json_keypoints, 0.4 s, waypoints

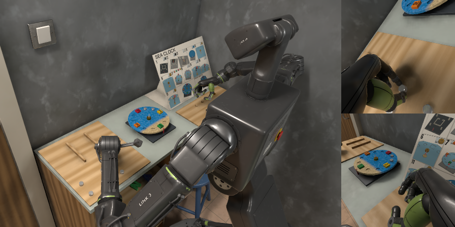R 375 -345 96, -20 61 -77, 91 40 9, 13, tips 17 27 107, 17 67 108, 6 43 74, -10 40 66, -21 39 60. L 429 199 25, 0 -1 -100, -84 54 0, 3, tips 15 -33 124, 16 -60 125, 6 -44 73, -10 -40 65, -21 -39 58. Base. Camera -164 679 864, 45 -65 -61, -77 -63 9
{"right": {"points": [398.2, -418.5, 187.7, 359.6, -351.5, 94.4, 389.6, -338.3, 97.3], "thumb": [16.9, 27.1, 106.5], "index": [17.3, 66.8, 108.0], "middle": [6.5, 43.4, 74.4], "ring": [-9.9, 40.1, 66.1], "little": [-21.5, 38.7, 59.9]}, "left": {"points": [428.6, 200.1, 144.9, 418.9, 205.7, 24.9, 438.5, 192.9, 25.0], "thumb": [15.0, -33.4, 124.0], "index": [15.7, -60.0, 125.0], "middle": [6.4, -43.7, 73.3], "ring": [-9.7, -40.4, 64.9], "little": [-21.3, -38.9, 58.5]}, "base": [0.0, 0.0, 0.000]}

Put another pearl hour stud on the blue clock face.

{"right": {"points": [398.1, -418.5, 187.7, 359.2, -351.7, 94.4, 389.9, -338.3, 97.3], "thumb": [17.0, 26.9, 106.6], "index": [18.1, 66.5, 107.9], "middle": [5.7, 43.8, 74.0], "ring": [-10.0, 40.1, 65.9], "little": [-21.2, 38.6, 60.0]}, "left": {"points": [430.3, 189.5, 178.8, 421.9, 194.2, 58.8, 438.4, 183.1, 58.8], "thumb": [15.8, -43.8, 120.5], "index": [17.7, -48.7, 121.8], "middle": [6.4, -43.7, 69.0], "ring": [-9.7, -40.4, 60.3], "little": [-19.8, -38.9, 54.2]}, "base": [-0.1, 0.0, 0.000]}
